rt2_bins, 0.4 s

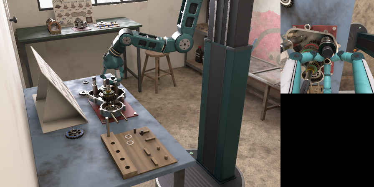R 443 -128 894, -3 0 -100, -85 52 3, 18, tips 0 -17 136, 14 8 136, -16 9 136. Base. Camera 875 1088 1451, -38 -82 -43, -90 43 -3

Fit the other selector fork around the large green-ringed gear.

0 128 128 135 128 128 128 216 128 127 128 129 129 128 128 128 128 128 128 128
